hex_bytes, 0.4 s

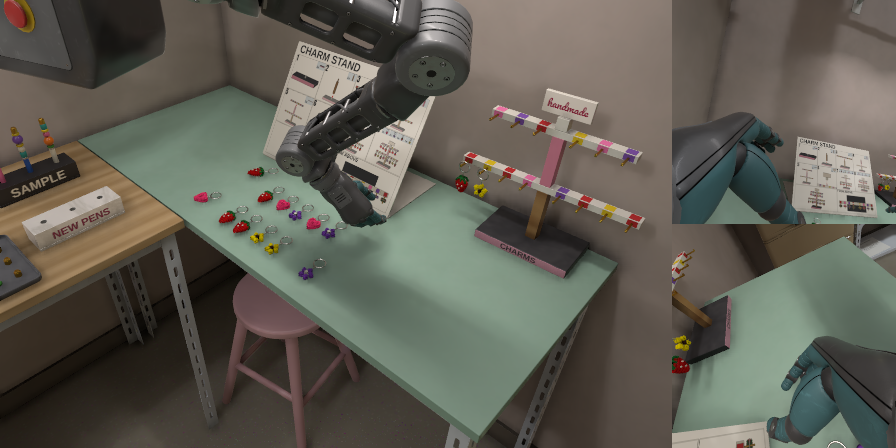R 86 658 910, 51 60 61, 41 46 -79, 23, tips 15 21 124, 15 73 125, 7 43 74, -10 41 66. L -542 396 1118, 83 52 -21, -45 38 -81, 96, tips 15 12 123, 21 -106 124, 4 -106 125, -13 -107 122. Base. Camera 724, 0 61 79, 100 0 0

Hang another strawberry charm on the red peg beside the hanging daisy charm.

4725F95D76434CE7EEC29800800800800800800800800800800800800800800800800800800000800800800800800800800800800800800800800800800
